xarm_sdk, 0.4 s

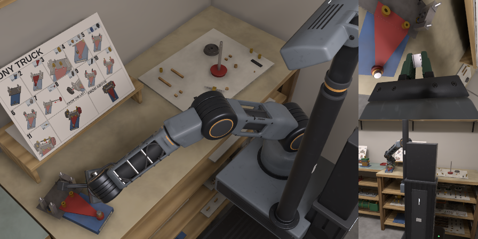R 421 491 83, 61 -11 -78, 67 -45 59, 17. Base. Camera -237 817 1186, 44 -48 -76, -73 -68 0
arm.set_servo_cartesian([421.5, 491.5, 83.3, 143.1, -11.6, 64.6])
arm.set_gripper_position(158)
base.move(0.0, 0.0, 0.0)

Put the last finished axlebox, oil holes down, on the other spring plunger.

arm.set_servo_cartesian([430.7, 513.2, 91.3, 139.1, 1.3, 88.1])
arm.set_gripper_position(3)
